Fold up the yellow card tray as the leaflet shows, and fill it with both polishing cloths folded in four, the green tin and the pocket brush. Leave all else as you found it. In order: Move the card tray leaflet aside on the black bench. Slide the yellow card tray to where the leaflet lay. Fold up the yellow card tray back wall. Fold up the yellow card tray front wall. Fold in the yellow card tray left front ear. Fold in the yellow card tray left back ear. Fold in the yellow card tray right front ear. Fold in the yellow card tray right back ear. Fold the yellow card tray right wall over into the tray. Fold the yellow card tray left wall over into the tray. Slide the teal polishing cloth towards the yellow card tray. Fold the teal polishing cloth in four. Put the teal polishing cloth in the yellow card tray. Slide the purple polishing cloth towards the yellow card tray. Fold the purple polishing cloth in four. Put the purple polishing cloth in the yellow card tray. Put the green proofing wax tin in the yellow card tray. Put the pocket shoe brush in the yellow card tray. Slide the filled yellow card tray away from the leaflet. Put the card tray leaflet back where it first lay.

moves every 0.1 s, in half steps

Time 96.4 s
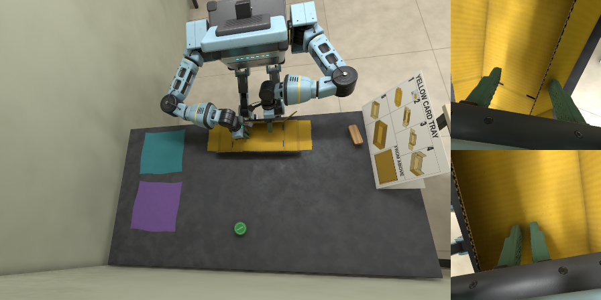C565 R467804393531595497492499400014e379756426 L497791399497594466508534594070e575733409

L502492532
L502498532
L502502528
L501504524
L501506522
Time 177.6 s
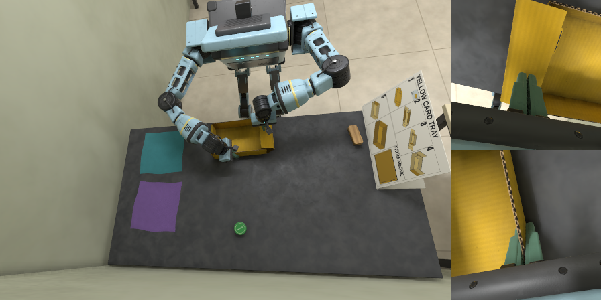C565 R452803367539592501500502400002e379748424 L492783393500600500400500501002e566713409

L549450519498500502500e560468527
R502502500 L559462521496502504517
R518502499 L567476522496502504500
R538502498 L569486522496502504506
R560502497 L571492520494502504500
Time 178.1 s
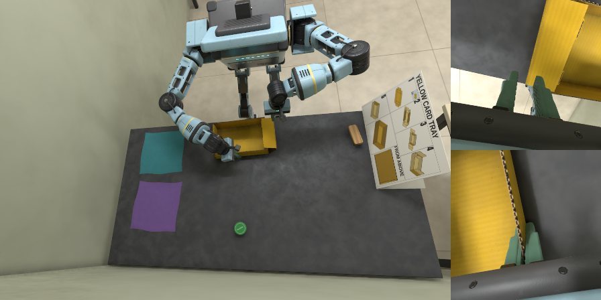C565 R455803366539592501500502400002e382749423 L508773399496600497400497502024e585708418

R576502494 L571492520494502504505
R584502493500502500500 L573490522494502504500e577508552
R584502495 L573492522494502504504e575508558
R582502495 L571492522494502504500
R582502493 L571492522494502504505
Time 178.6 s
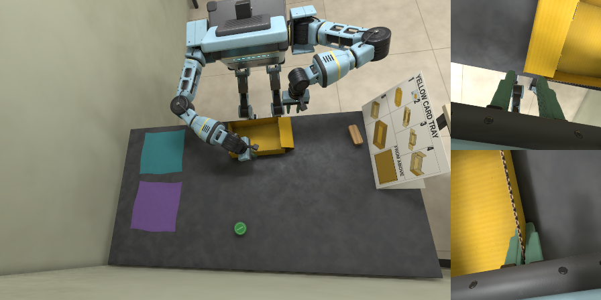C565 R477803365539592501499501400002e397749416 L527771405491599490400492505033e606711432

R584500493502502500500 L571492522496502504500
R584500493 L569492520496502504500
R584500493500502498500 L557494517496502504500
R582500493 L541496512496502502500
R582502493 L520498505
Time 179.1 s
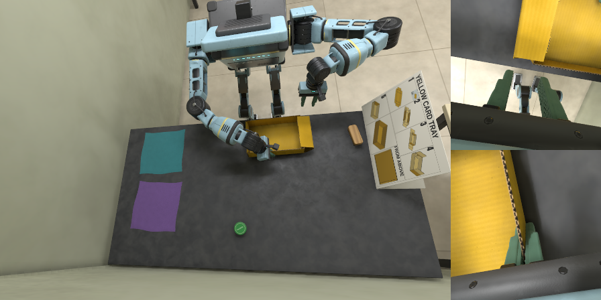C565 R499803363539592501497502400002e418749412 L543769409487598486401488507038e620719449

R582502493500502500500 L506500502500500500506
R584502493
R580502493 L500500500
R566502496 L500500500500500500497
R548502497
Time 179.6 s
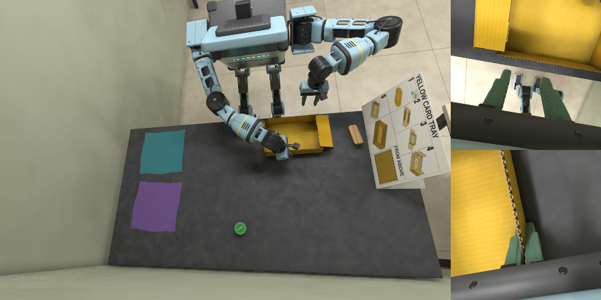C565 R520803362539592501497502400002e442748415 L544769410487598486401488507041e621719450

R524502497
R508502498
hold
hold
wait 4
L502500500
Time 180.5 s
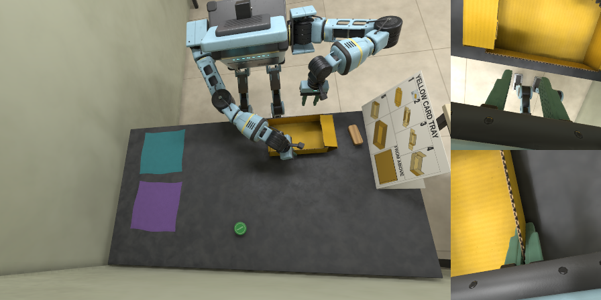C565 R523803361539592500497502400002e447748416 L544769410487598486401488507041e621719450

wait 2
L500500500
hold
E498499
L500500500 E481493
E452482
E420471
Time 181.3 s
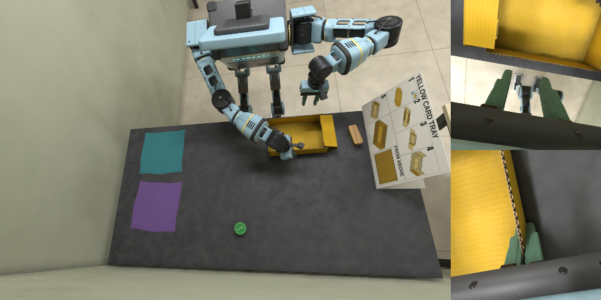C565 R523803361539592500497502400002e447748416 L544769410487598486401488507041e621719450

E400464
E400463
E421471
hold
hold
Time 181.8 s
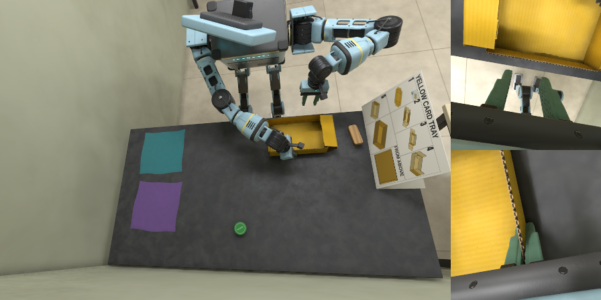C565 R523803361539592500497502400002e447748416 L544769410487598486401488507041e621719450

hold
hold
L500500500
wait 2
E505501
E525505
E557511
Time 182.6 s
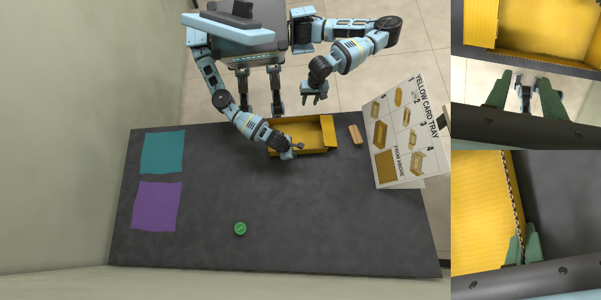C565 R523803361539592500497502400002e447748416 L544769410487598486401488507041e621719450

E591517
E617521
E626523
E618522
E594518
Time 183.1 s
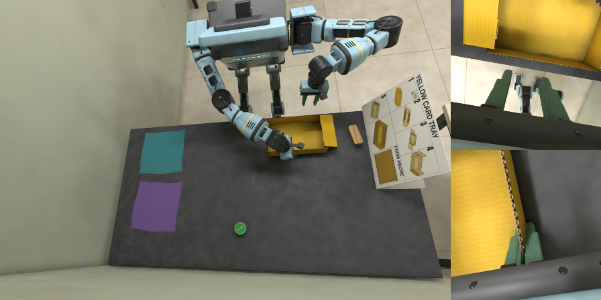C565 R523803361539592500497502400002e447748416 L544769410487598486401488507041e621719450

E558511
R498502500
hold
hold
hold
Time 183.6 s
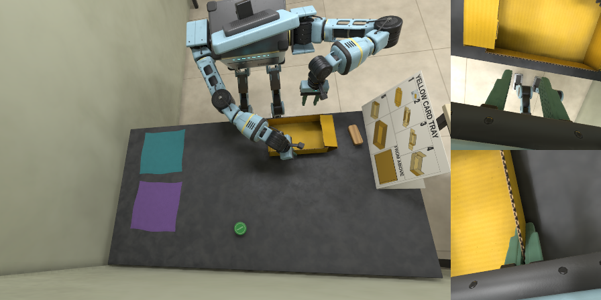C565 R523803361539592500497502400002e447748416 L544769410487598486401488507041e621719450

hold
hold
R498508500 L510502492501500504505
R498514500 L522506482503500507506
R498518500 L536510472504500511500
R498524500 L545514466506502513505
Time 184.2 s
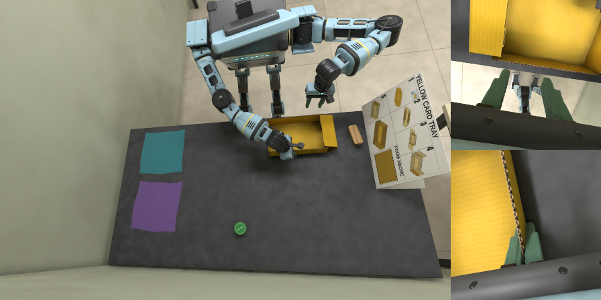C565 R523803361539592500497502400002e448748416 L550770406481597489402482507052e623723453

L550514461505502515500
L551514459505500515505
L551514459507500516500e510512522
L550514461505500515505
L548512461505500515500
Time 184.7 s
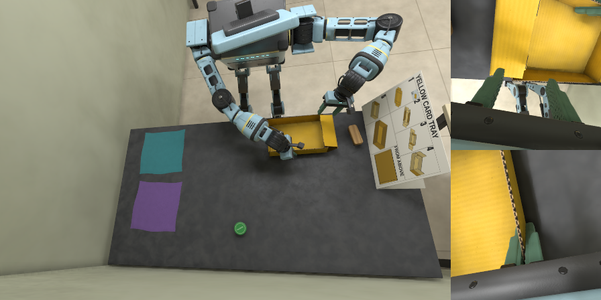C565 R523803361539592500497502400002e448748416 L563774396467594494406467506062e627728460

L548514461505502515504
L549514459505502515500
L546516460505500515504
L536528462507500518500
L521540467507500518500
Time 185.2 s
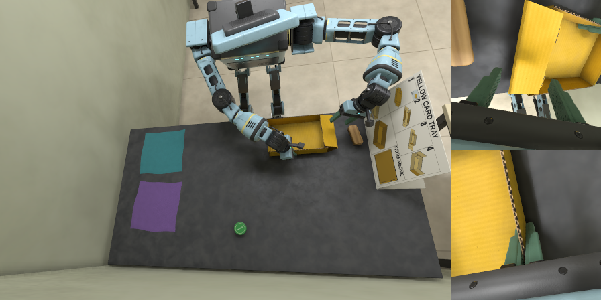C565 R523803361539592500497502400002e448748416 L574779386452588500412452505070e626730458

L498550479506500513500
L477554491502500509500
L472546499503500507500
L478532500501500504500
L490518498
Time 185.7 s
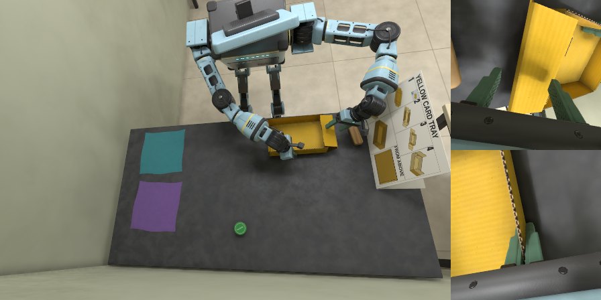C565 R523803361539592500497502400002e448748416 L569790385446584503416446504070e625733455

L498506498500500502500
Le501492496
hold
hold
L490504498
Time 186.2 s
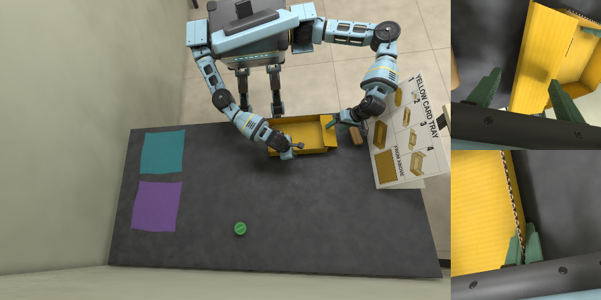C565 R523803361539592500497502400002e448748416 L569790385445584503416445504070e625732454

L482504499
L478502498
L478500498
L478498498
L480498498500500500503
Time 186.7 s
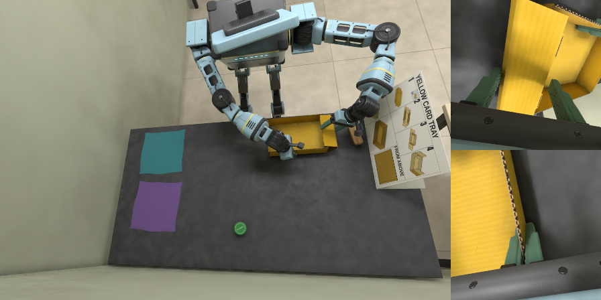C565 R523803361539592500497502400002e448748416 L563790385445584503416445504070e624732453

L482498499
L482498499500500500492
L482498499
L482500499502500500496
L484504499500500498500
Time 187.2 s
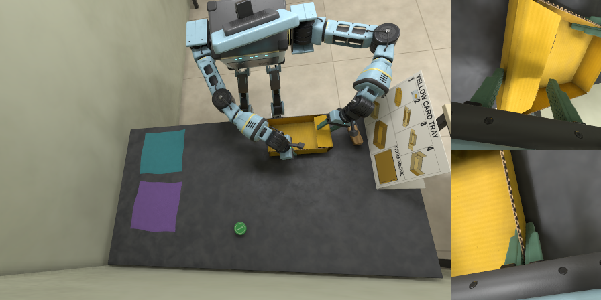C565 R523803361539592500497502400002e448748416 L558789385446584503416446503063e623731451

L488506500501500496496
L492508498500500488500
L496510497500500482500
hold
L498506498501500496500
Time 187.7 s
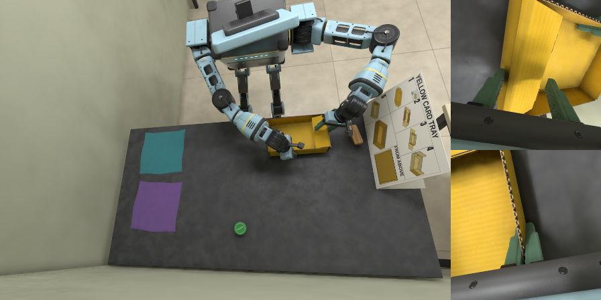C565 R523803361539592500497502400002e448748416 L557790385454589502411454504059e622730449

hold
hold
L500506498500500490491
L503512496500500478486
L501516496499500473500
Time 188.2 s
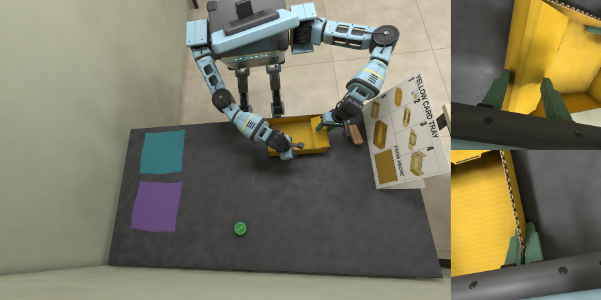C565 R523803361539592500497502400002e447748416 L557792385464593502407464504046e621729447

L500516498499500471496
L502518498499500473500
L502518498498502477500e484484479
L503512496501500486500
hold
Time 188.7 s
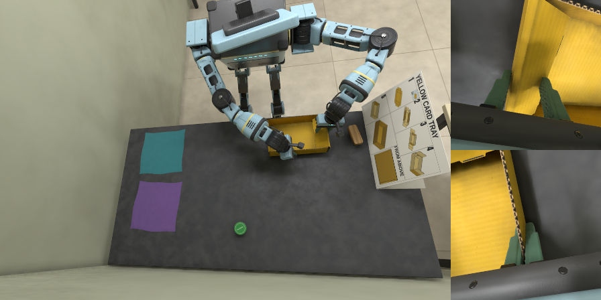C565 R523803361539592500497502400002e448748416 L558795385483599501402483504042e617725441

L500504498500500500500
hold
L500502498
L500504498500500500497
L500508498500500492500
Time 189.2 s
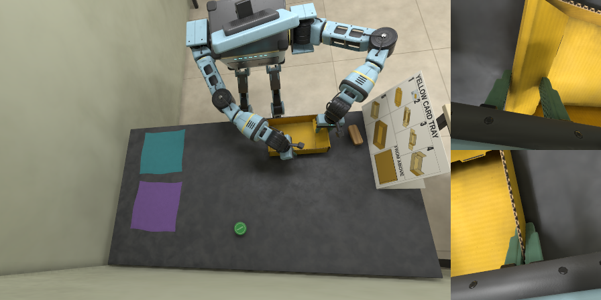C565 R523803361539592500497502400002e448748416 L558795385484599501401483504039e617725441

L502514498501500486495
L503518496501500484500
L503522496501500486497
L502522498499500485500
L502522498498500487500
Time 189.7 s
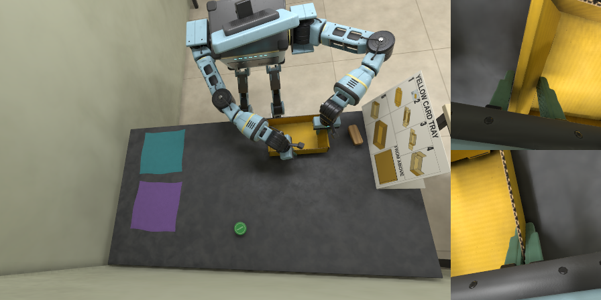C565 R523803361539592500497502400002e448748416 L558800385498600500400498505034e613725437

L505518497500500492500
L507516497501500496493
L507512497
L505508497500500500492
L507504497500500500493
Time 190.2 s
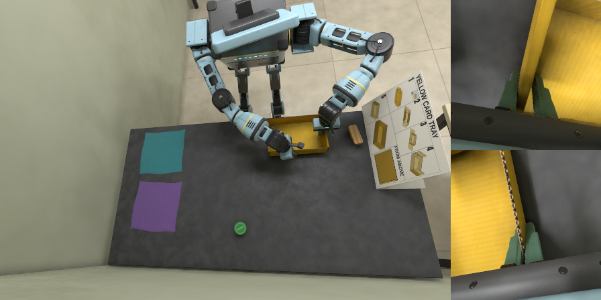C565 R523803361539592500497502400002e448748416 L559802385500600500400500504020e613725436

L507500497500500500493
L509498498
L511498498500500500489
L507496497
L505496497
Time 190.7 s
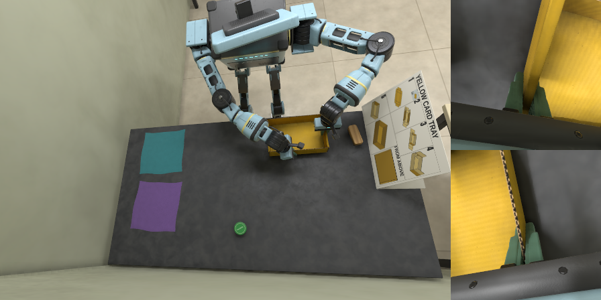C565 R523803361539592500497502400002e448748416 L561802385500600500400500504009e614726437

R498524500500502500500
L505496497
hold
L504496499500500500500
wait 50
L500500498
L500504498
L498508498
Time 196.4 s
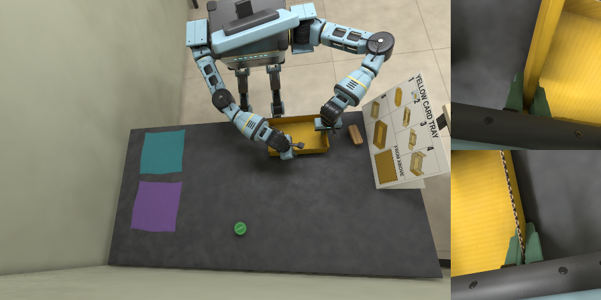C565 R523803361539592500496501400002e447748416 L561802385500600500400500505009e614726437

L500512498
L500516498
L500520498
L500522498
L500526498
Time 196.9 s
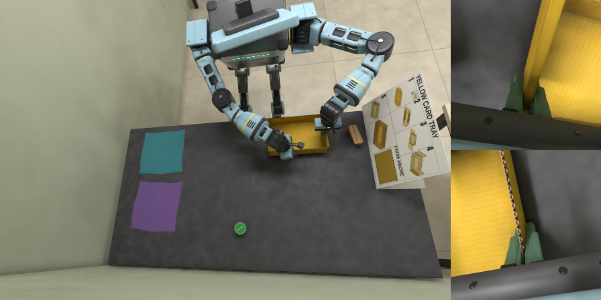C565 R523803361539592500496501400002e448748416 L561802385500600500400500505009e614726436

L500528498
L500528498
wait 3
L500530498
L498532498
hold
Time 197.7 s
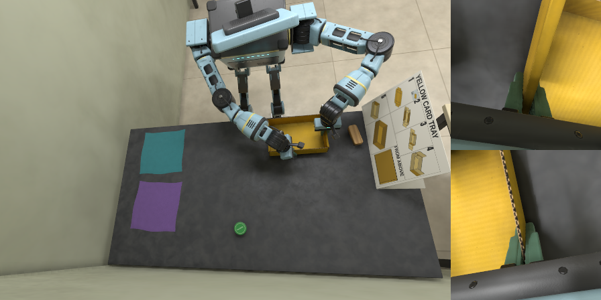C565 R523803361539592499496501400002e448748416 L561803385500600499400501504009e613726436

hold
hold
L500524500
L500518500
L498514500e496494497
L498508500e495494495
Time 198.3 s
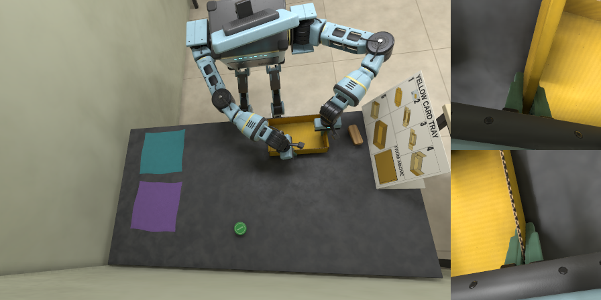C565 R523803361539592499496501400002e447748416 L561803385500600499400500504009e613725436

L498506500
L498506500502500500503
hold
L498504500502500500507
hold
hold
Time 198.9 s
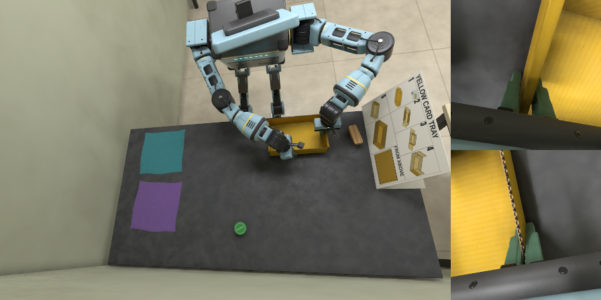C565 R523803361539592500496501400002e447748416 L561803385500600500400500504016e613725436

L500502498502500500500
L501502496502500500508
L498502498
L496500497
L498500498
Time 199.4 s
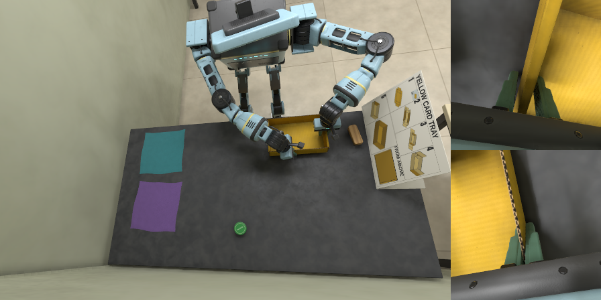C565 R523803361539592500496501400002e447748416 L560803385500600500400500505024e613725436

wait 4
L501504496
hold
hold
hold
L500502498500500500497
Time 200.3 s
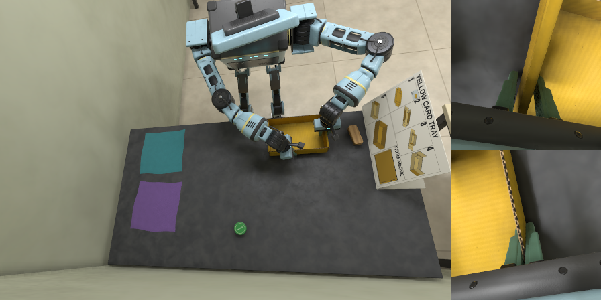C565 R523803361539592500496501400002e447748416 L560803385500600500400500504024e613725436

L502502498500500500509
L503502496500500500497
hold
hold
L500502498500500500497
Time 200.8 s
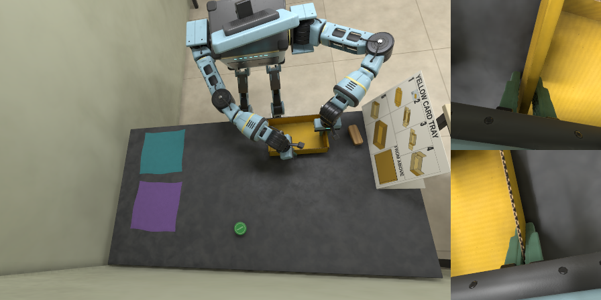C565 R523803361539592500496501400002e447748416 L561803385500600500400500505015e613725436

hold
L500502498500500500497
hold
L500502498502500500497
hold
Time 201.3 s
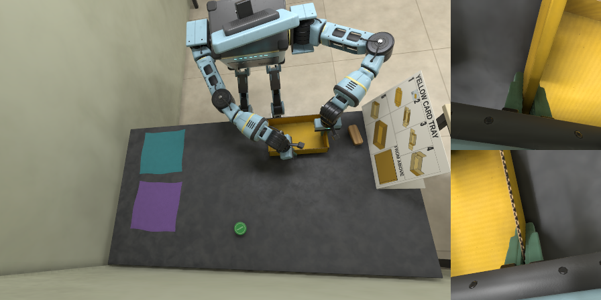C565 R523803361539592500496501400002e447748416 L561803385500600500400500504010e613725436

hold
L498502498500500500500
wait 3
L498500498
L498496498
L498492498
L498490498
L498490498
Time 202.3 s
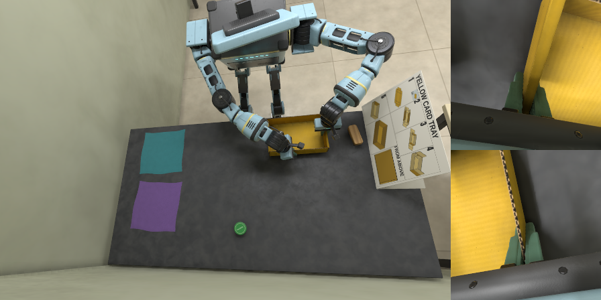C565 R523803361539592501496502400002e448748416 L561802385500600501400500504010e613725436

hold
hold
hold
L500502498500500500495
L500506500500500500495
L500512500500500500495
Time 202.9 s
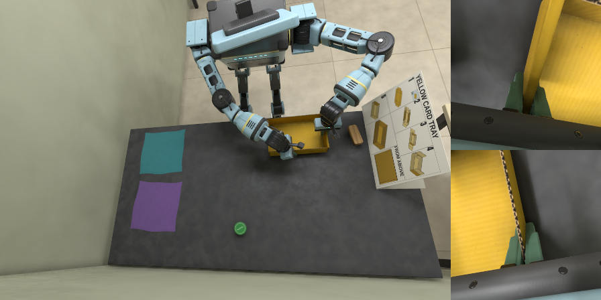C565 R523803362539592500496502400002e448748416 L561802385500600500400500504009e613725436

L500514498502500500514
L500514498502500500505
hold
hold
L500502500502500500510
